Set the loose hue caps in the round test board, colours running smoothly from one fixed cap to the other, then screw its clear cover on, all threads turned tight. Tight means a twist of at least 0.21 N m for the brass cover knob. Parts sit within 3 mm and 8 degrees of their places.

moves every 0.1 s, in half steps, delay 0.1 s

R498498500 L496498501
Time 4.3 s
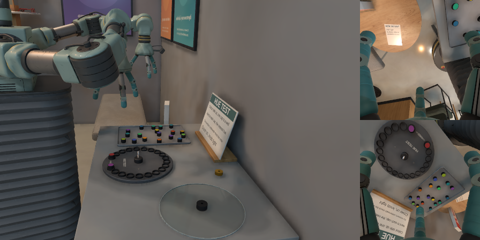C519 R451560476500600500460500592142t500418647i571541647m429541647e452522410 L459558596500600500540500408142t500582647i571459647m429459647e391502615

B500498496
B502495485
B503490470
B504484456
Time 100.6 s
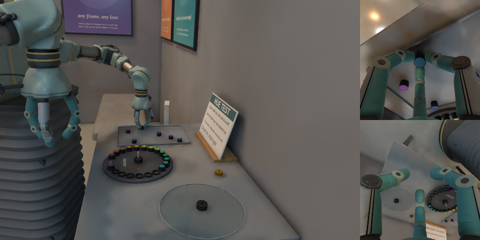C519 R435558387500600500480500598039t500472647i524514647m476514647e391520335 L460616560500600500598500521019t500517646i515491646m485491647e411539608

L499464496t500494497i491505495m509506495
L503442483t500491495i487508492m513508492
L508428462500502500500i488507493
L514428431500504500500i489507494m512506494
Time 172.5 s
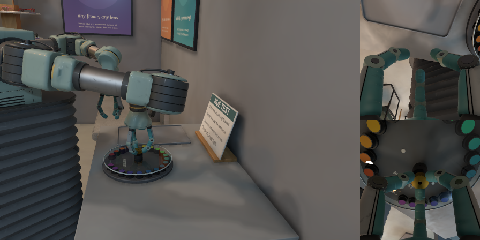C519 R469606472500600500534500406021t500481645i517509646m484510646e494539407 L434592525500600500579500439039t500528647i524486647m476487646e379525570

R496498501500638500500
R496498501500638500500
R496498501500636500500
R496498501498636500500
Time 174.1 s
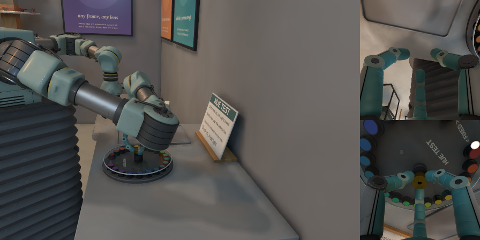C519 R469606472500600500471500596022t500481645i516509646m483509646e488561407 L434592525500600500579500439039t500528647i524486647m476487646e379525570

R498496500500472500500t500498500i502501500m499501500
R498496500500414500500t500497500i502501500m498501500
R498496500500376500500
R498496500500362500500
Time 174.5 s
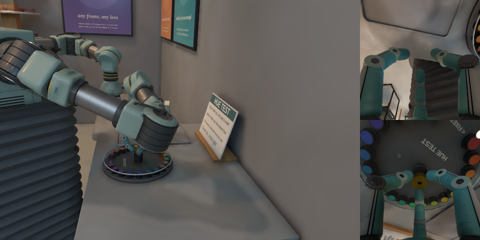C519 R469606472500600500455500589027t500478646i518510646m481510646e489558406 L434592525500600500579500439039t500528647i524486647m476487646e379525570

R498496498500360500500
R498496500500360500500i502501500m499501500
R498496498500360500500t500499501
R498496500500360500500i502501500m498501500
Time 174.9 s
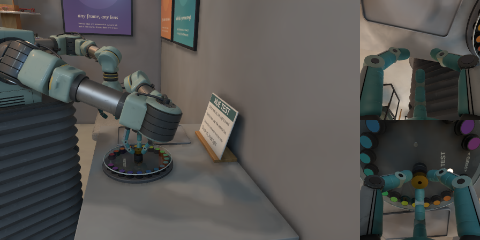C519 R469606472500600500404500527029t500477646i519511646m480511646e491551406 L434592525500600500579500439039t500528647i524486647m476487646e379525570

R498498498500358500500m499501500
R498498500500358500500i501501500
R498498500500358500500
R498496500500360500500
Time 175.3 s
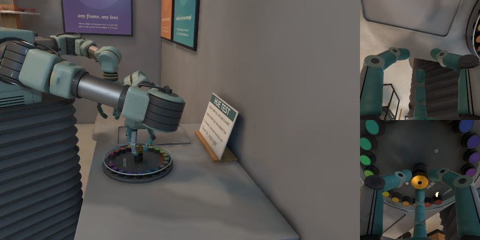C519 R469606472500600500415500447032t500476647i521512646m479512646e493546407 L434592525500600500579500439039t500528647i524486647m476487646e379525570

R498496498500360500500t500499500
R498496498500360500500
R498496498500358500500
R498496500500358500500
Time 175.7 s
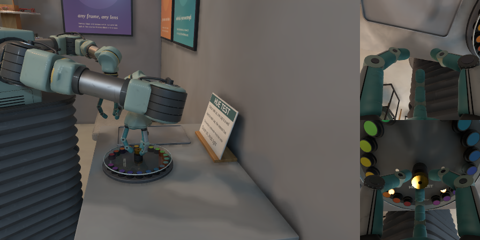C519 R469606472500600500482500402033t500475647i521512646m479512646e494541407 L434592525500600500579500439039t500528647i524486647m476487646e379525570

R498496500500360500500
R498498500500360500500
R498498500500360500500
R496498499500358500500
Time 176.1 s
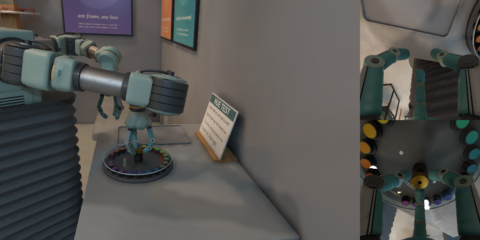C519 R469606472500600500561500420033t500475647i521512646m479512646e494536408 L434592525500600500579500439039t500528647i524486647m476487646e379525570

R496496499500358500500e504468510
R496496501500358500500
R498496500500360500500
R498498500498360500500
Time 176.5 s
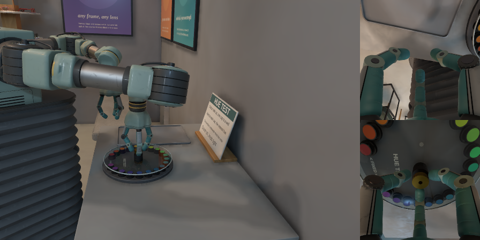C519 R469606472501600500600500492033t500475647i521512646m479512646e495531409 L434592525500600500579500439039t500528647i524486647m476487646e379525570

R498498498498360500500
R498496500500358500500
R498496500500358500500
R498496500500366500500t500504500i497499500m503498500
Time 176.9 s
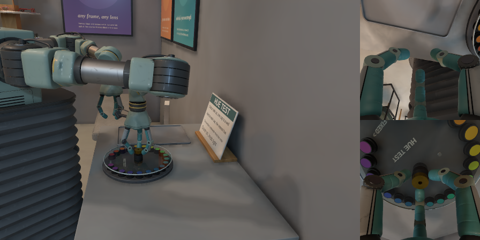C519 R469606472500600500573500568033t500475647i521512646m479512646e495527411 L434592525500600500579500439039t500528647i524486647m476487646e379525570

R498498498500406500500t500505500i497498500m504498500
R498500500500450500500t500505500i497498500
Rt500505500i497498500m504498500
R498498500t500502500i496498500m500501500
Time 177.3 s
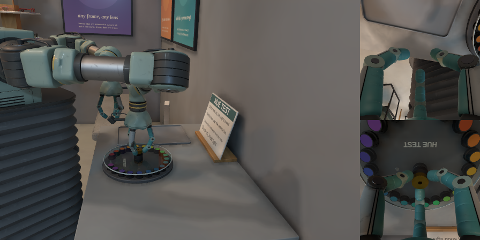C519 R469606472500600500530500595026t500480647i519511646m482510647e495525411 L434592525500600500579500439039t500528647i524486647m476487646e379525570

Rt500500499
Rt500505498i496498498m505497498
Rt500511495i489494494m514492493
Rt500514495i486492492m517490492
Rt500513494m515491492
R498496500500508500500
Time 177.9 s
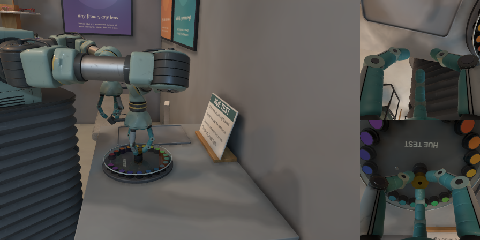C519 R469606472500600500529500596022t500481646i517510646m484510646e495525411 L434592525500600500579500439039t500528647i524486647m476487646e379525570

R496496501500546500500i486492493
R496498501500590500500
R498498500500624500500
R498498500500636500500t500513494i485491492m515490492
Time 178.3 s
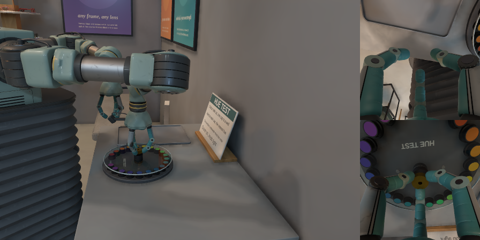C519 R469606472500600500558500582022t500482646i517509646m484510646e495527411 L434592525500600500579500439039t500528647i524486647m476487646e379525570

R498496500500640500500t500515493i483490490m517489490
R498496500500640500500t500516492i481489489m519488489
R498498500500642500500t500517492i480489488m520487488
R498498500500642498500e499522496
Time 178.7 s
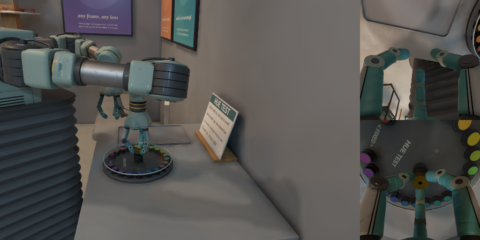C519 R469606472500600500599500514021t500482646i517509646m484510646e495532409 L434592525500600500579500439039t500528647i524486647m476487646e379525570

R498498500500642498500
R498498500500642498500
R498498498500642500500
R498496498500642500500
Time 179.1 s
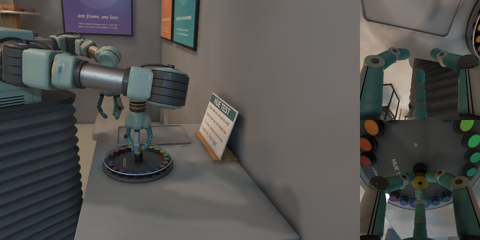C519 R469606472500600500576500436021t500482646i516509646m484510646e494536408 L434592525500600500579500439039t500528647i524486647m476487646e379524570

R498498498500640500500
R498498498500640498500
R498498498500642498500
R498498500500642500500
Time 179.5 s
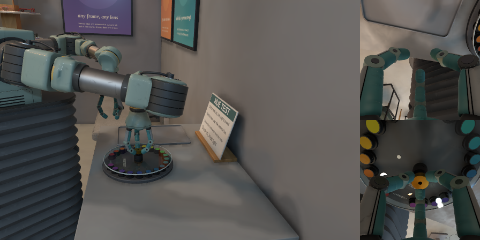C519 R469606472500600500504500400021t500482646i517509646m484510646e494541407 L434592525500600500579500439039t500528647i524486647m476487646e379525570

R498498498500642500500
R498498498500640500500
R496498499500640500500
R496498499500642500500
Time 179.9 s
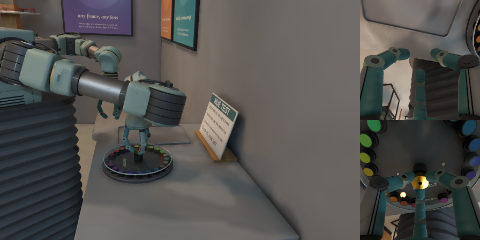C519 R469606472500600500429500430021t500482646i516509646m484510646e492546406 L434592525500600500579500439039t500528647i524486647m476487646e379524570

R496498499500642500500
R496498501498642500500
R496498501498640500500m519486488
R496498501498640500500e493528505
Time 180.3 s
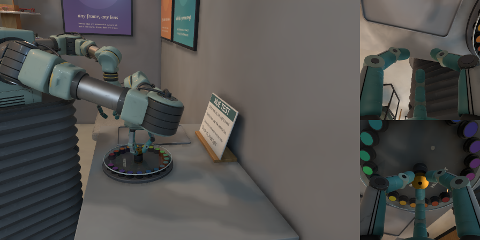C519 R469606472500600500400500506021t500482646i516509646m484510646e491552406 L434592525500600500579500439039t500528647i524486647m476487646e379524570

R496498501500640500500
R496498501500642500500
R496498501500642500500
R496498501500634500500t500513494i486491492m515490492
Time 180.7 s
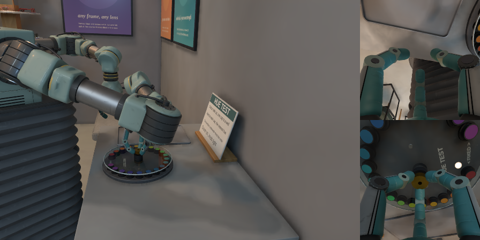C519 R469606472500600500437500578021t500482646i516509646m484509646e489557406 L434592525500600500579500439039t500528647i524486647m476487646e379524570

R498496500500594500500t500504498i495497498m505497498
R498496500500542500500t500499500i501500500m499500500
R498496500500472500500t500498500i502501500m498501500
R498496500500414498500t500497500i503502500m497501500
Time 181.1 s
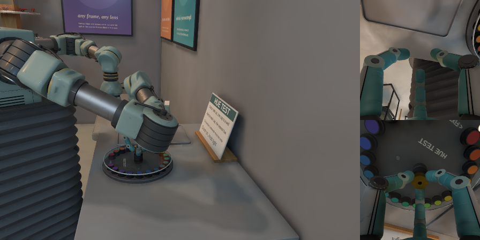C519 R469606472500600500481500598024t500480647i518509646m482510647e488560406 L434592525500600500579500439039t500528647i524486647m476487646e379524570

R498496498500378498500t500497500
R498496498500362500500
R498496498500360500500m499501500
R498498500500360500500t500499500m499501500
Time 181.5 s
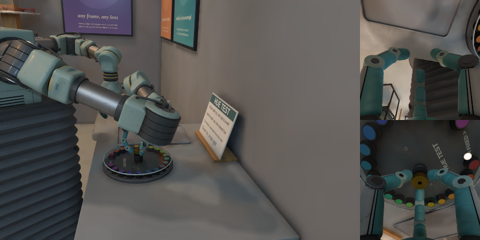C519 R469606472500600500423500564030t500477647i520511646m480511647e490553406 L434592525500600500579500439039t500528647i524486647m476487646e379524570

R498498500500360500500i501501500
R496498501500358500500m499501500
R498496500500358500500
R498496498500358500500
